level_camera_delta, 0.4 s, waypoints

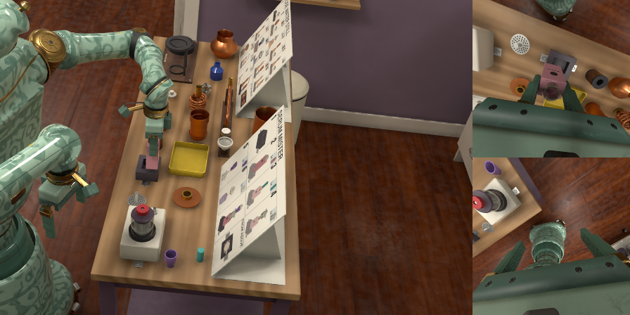R -266 1067 962, 0 100 0, -37 0 -93, 110. L -107 1182 1350, -2 100 0, -5 0 100, 42. Base. Camera 2066, 7 66 75, 99 -11 0

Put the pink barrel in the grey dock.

R500500500500500500500 L488504520501507500490 B500500500
